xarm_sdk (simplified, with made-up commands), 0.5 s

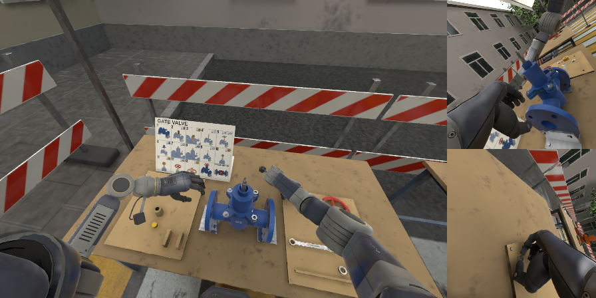R 597 -234 727, -21 -20 -96, 67 -74 0, 5, tips 18 32 106, 19 60 108, 7 44 69, -10 40 61, -21 40 55. L 410 167 943, 22 -40 -89, -43 78 -46, 40, tips 15 -19 124, 21 -74 125, 4 -74 125, -12 -75 122, -28 -77 109. Base. Camera 113 14 1491, 70 12 -70, 17 -99 0
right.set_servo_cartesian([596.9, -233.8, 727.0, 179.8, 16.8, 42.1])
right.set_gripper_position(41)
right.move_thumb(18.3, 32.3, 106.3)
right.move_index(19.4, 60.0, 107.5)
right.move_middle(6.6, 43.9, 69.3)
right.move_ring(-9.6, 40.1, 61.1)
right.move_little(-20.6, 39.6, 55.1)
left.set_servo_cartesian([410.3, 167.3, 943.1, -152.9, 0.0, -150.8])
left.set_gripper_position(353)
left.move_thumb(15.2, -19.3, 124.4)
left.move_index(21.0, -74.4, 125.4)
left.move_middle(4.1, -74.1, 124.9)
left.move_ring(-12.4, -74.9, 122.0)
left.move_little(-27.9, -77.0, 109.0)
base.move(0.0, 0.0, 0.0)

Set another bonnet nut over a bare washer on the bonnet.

right.set_servo_cartesian([596.4, -233.4, 745.6, 180.0, 16.8, 42.3])
right.set_gripper_position(0)
right.move_thumb(18.2, 36.7, 104.1)
right.move_index(19.1, 54.4, 105.1)
right.move_middle(6.7, 43.9, 63.5)
right.move_ring(-9.6, 40.6, 57.7)
right.move_little(-21.1, 40.6, 52.0)
left.set_servo_cartesian([411.0, 167.3, 942.7, -153.0, 0.0, -150.8])
left.set_gripper_position(354)
left.move_thumb(15.4, -19.6, 123.8)
left.move_index(21.0, -74.3, 125.2)
left.move_middle(4.1, -73.9, 124.7)
left.move_ring(-12.4, -74.8, 122.0)
left.move_little(-27.9, -76.8, 109.0)
base.move(-0.1, -0.1, 0.0)
